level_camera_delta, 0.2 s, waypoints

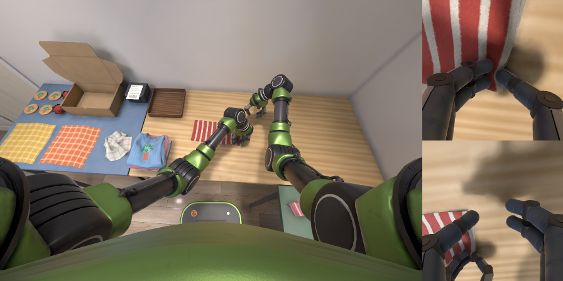R 244 746 548, 0 100 0, 99 0 -12, 31, tips 0 -25 145, 12 23 146, -12 24 147. L 158 811 412, -7 100 0, 99 7 -10, 4, tips 0 12 145, 12 -8 147, -12 -9 146. Base. Head 0 63. Camera 829, 0 89 45, 100 0 0

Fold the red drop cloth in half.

R500500500500500500501t500500500i500501500m500500500 L497504500500500501496t500497500i500505500m500504500 B500500500
